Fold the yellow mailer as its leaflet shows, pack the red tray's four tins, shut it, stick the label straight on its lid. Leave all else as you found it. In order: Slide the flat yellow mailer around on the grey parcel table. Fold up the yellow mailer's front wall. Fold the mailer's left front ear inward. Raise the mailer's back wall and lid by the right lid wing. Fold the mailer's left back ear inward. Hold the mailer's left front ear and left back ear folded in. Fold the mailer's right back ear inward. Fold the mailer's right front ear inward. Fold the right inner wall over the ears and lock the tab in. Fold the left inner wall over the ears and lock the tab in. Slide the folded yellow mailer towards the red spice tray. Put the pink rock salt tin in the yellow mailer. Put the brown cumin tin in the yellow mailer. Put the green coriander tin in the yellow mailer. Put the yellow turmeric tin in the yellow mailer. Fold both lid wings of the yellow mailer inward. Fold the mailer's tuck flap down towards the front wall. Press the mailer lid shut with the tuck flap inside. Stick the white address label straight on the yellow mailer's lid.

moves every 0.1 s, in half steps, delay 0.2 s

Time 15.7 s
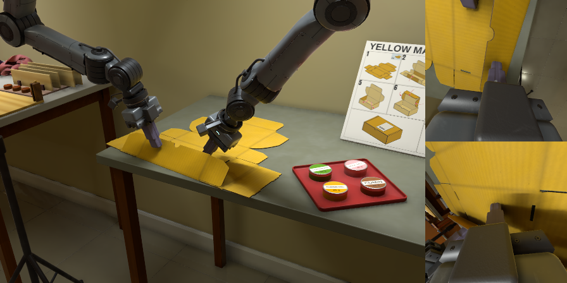C523 R487629525455581537563559449000e557520460 L454620526527596505439521423000e362539561

L410488512509498495500
L430496512508500496500
L464498508
hold
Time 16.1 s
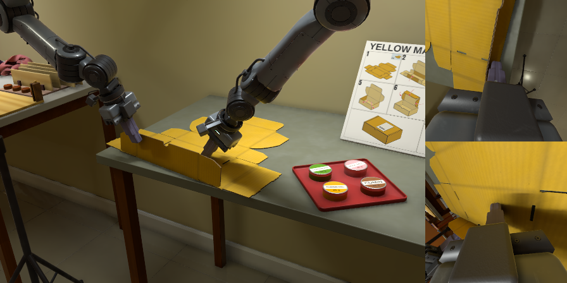C523 R487629525454581537563559449000e557520460 L440616527530595510440527424000e356531569

hold
L463516502500500500524
L425530503500502500540
L406534504502504501540
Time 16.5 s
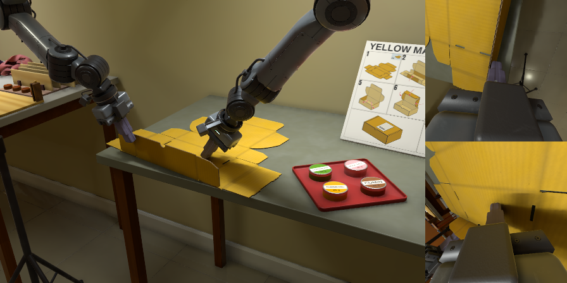C523 R487629525454581537563559449000e557520460 L436616528531594511440529425000e354529570

L419532504501504498540
L462524516501504498540
L511516529500502500540
L551508529497502500535e527508521
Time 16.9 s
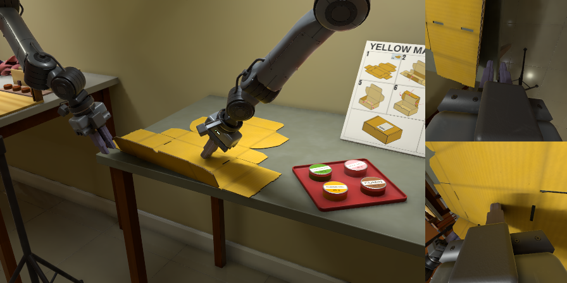C523 R487629525455581537563558449000e557520460 L418624529532594511439529427022e346523570

L569504512493502502519
L584506489488502503500
L581502466483504502494
L567494456482504501500
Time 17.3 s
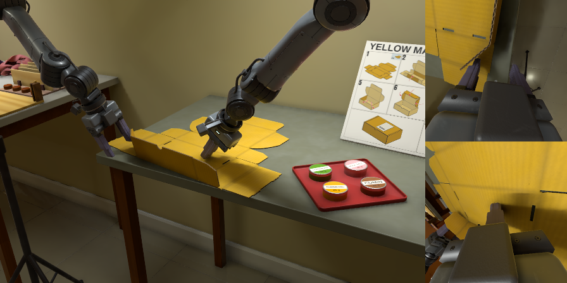C523 R487629525455581537563558449000e557520459 L429625533532594508438528426064e350523574

L561492451478504499486
L554490456476504499500
L543492467474504501475
L528496484473502502500
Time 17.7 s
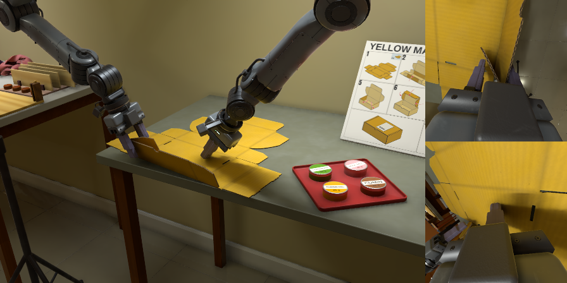C523 R487629525454581537563559449000e557520460 L444624524533594493436517425045e358530572

L514498498474502505500
L503498502484502505500
L499500502
hold
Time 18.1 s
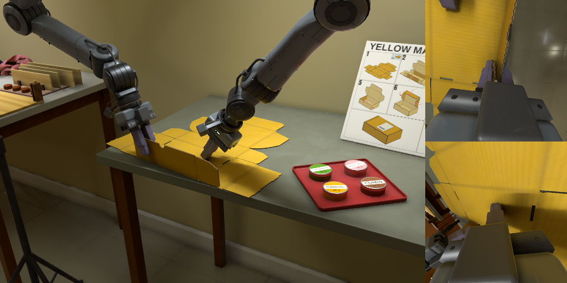C523 R487629525454581537563559449000e557520460 L450623521531592476435502424020e363532573

L498500503500500500490
hold
hold
hold
hold
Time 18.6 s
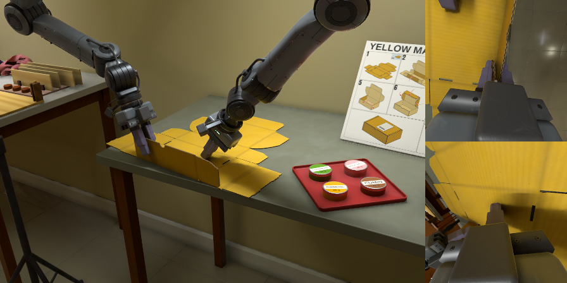C523 R487629525454581537563559450000e557520460 L450623521530592475435500424020e363533573

hold
L496500499499502502495
hold
hold
L496500499500502500504
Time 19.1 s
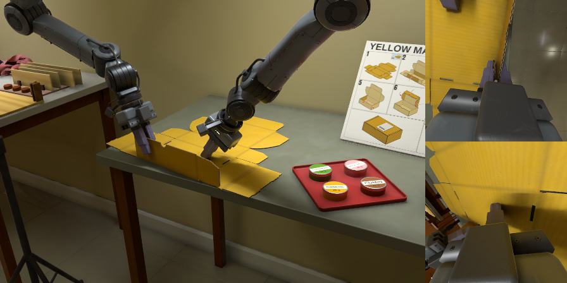C523 R487629525454581537563559450000e557520460 L450623521530592475435501424015e363533573

hold
hold
hold
hold
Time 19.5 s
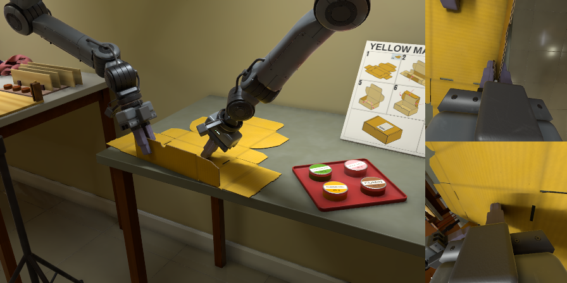C523 R487629525454581537563559450000e557520460 L450623521531592475436501424015e363532573

hold
R519482495e516478499
R539446495498500499510e537452485
R560430498502502504508
R567438501504502511518
R575462507510504520500
